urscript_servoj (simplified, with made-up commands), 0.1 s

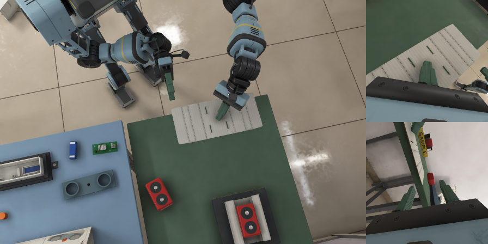R joints 33 -8 -51 107 -89 -77 155, 475 -49 21, 90 -43 0, 1 1 100, 62. L joints 97 22 -59 75 -99 66 -33, 651 32 18, 20 -62 -76, -96 -28 -2, 0. Torso joints 320. Camera 885 -313 1227, -24 18 -95, 62 78 0
right: servoj([0.5806, -0.1336, -0.8958, 1.8700, -1.5483, -1.3386, 2.7113])
right: rq_move(111)
left: servoj([1.6847, 0.3769, -1.0264, 1.3040, -1.7292, 1.1557, -0.5758])
left: rq_move(255)
set_torso([0.320])

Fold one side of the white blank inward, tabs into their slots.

right: servoj([0.5815, -0.1346, -0.8950, 1.8693, -1.5476, -1.3387, 2.7105])
left: servoj([1.6668, 0.4066, -1.0326, 1.3552, -1.7312, 1.1663, -0.5511])
left: rq_move(254)
